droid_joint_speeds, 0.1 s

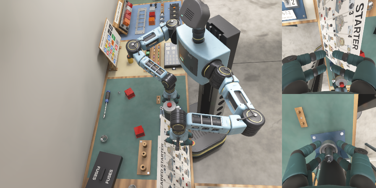R joints 86 8 -106 117 -102 78 149, 266 40 891, 0 0 -100, -79 61 0, 35, tips 18 -26 131, 19 26 131, -19 16 130, -19 -16 130. L joints 110 82 -95 113 -82 103 -5, 403 378 1080, 0 0 -100, 81 -59 0, 11, tips 19 14 109, 19 -14 109, -19 -13 109, -19 13 109. Torso joints 723. Base. Camera 622 779 2124, -14 -59 -80, -89 43 -16

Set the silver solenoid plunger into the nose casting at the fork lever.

[-0.03, -0.01, -0.03, -0.04, -0.03, -0.03, -0.01, 0.68, 0.000, 0.000, 0.000, 0.000, 0.000, 0.000, 0.000, 0.000, 0.000, 0.000, 0.000, 0.000, 0.00, 0.00, 0.00, 0.00, 0.00, 0.00, 0.00, 0.89, 0.000, 0.000, 0.000, 0.000, 0.000, 0.000, 0.000, 0.000, 0.000, 0.000, 0.000, 0.000, 0.000, 0.000, 0.000, 0.00]
